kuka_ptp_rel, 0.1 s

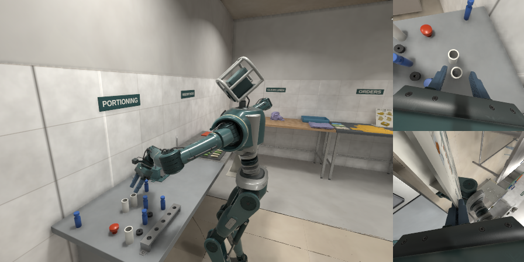R joints 58 121 -87 119 -51 92 -92, 108 -409 187, -40 61 -68, -87 -1 50, 2. L joints 67 60 -84 103 41 -89 -73, 493 401 102, 28 50 -82, 86 -50 -1, 52. Torso joints 428. Base. Camera -145 1074 638, 38 -89 -25, -92 -39 1

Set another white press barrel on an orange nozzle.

R: GRIP(0.3)
L: PTP_REL {A1 -0.73, A2 -0.24, A3 -0.29, A4 -0.80, A5 -0.58, A6 0.98, A7 0.24}
